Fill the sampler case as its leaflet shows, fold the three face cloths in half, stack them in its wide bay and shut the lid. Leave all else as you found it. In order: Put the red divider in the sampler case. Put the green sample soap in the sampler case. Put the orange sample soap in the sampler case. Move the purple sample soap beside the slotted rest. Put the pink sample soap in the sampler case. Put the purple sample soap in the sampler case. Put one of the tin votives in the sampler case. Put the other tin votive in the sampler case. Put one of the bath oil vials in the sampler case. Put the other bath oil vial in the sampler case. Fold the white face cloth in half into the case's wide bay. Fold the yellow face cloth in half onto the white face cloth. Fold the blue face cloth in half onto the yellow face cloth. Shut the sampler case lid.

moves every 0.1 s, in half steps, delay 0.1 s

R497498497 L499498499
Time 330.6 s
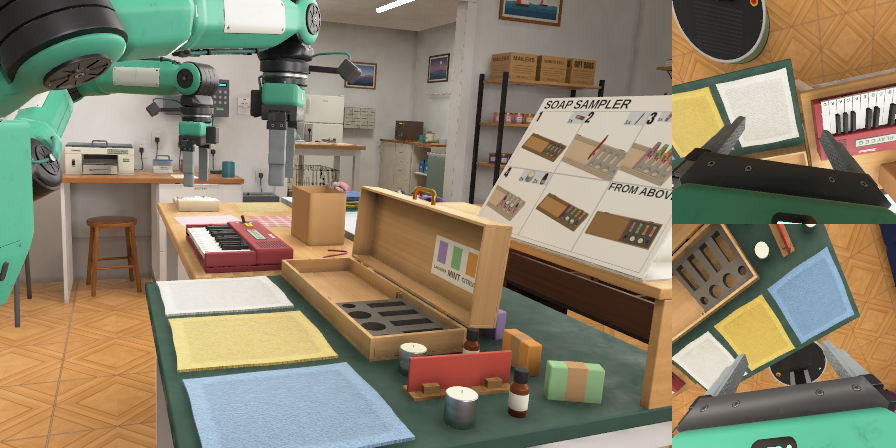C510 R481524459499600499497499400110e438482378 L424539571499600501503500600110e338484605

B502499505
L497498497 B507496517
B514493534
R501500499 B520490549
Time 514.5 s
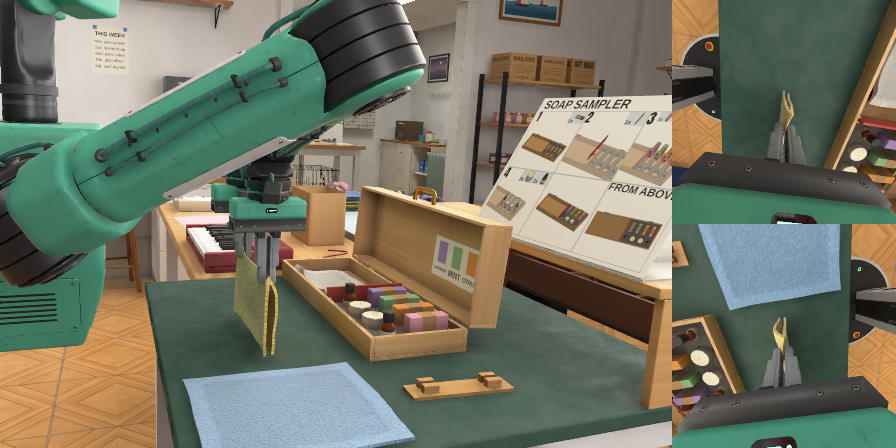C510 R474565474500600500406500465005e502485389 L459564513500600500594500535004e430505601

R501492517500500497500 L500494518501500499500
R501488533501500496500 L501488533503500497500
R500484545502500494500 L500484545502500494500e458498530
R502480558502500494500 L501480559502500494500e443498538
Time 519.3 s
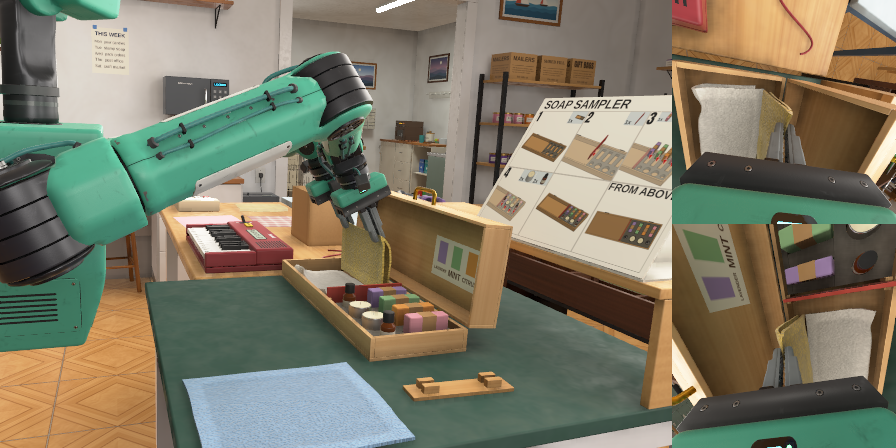C510 R524563555540590515416543468004e495493455 L509563595540590515585457531004e400519619

hold
R504498498 L504498501
R510498501 L510498504
R517498502 L516498503
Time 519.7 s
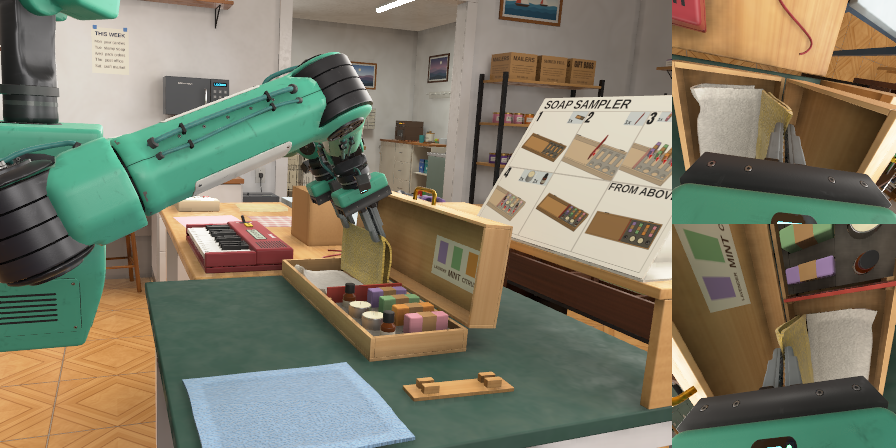C510 R525563556540590515416543469004e495493456 L510563595540590515585457531004e401519619

R520498504 L520498504
R517502505 L519500506
R511506502 L512506505
R503510497 L500510500
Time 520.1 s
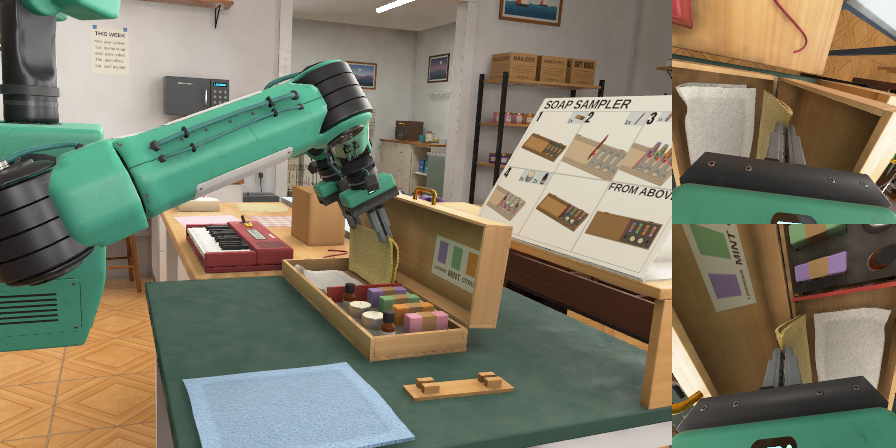C510 R529564557540590515415543468004e495496457 L514564597540590515585457531004e404519618

R494514495 L493514496
R488516492 L487514494
R484516491 L484516494
R482516490 L483516493
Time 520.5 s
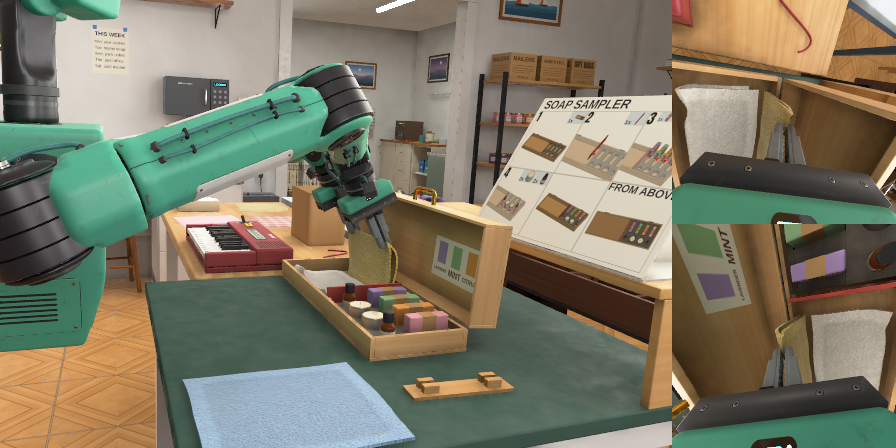C510 R527568556541590515416543468004e496496457 L512567596540590515585457531004e403521619

R482516490 L481516491
R482516490 L480514493
R481516491 L480516493
R481516491 L480516493
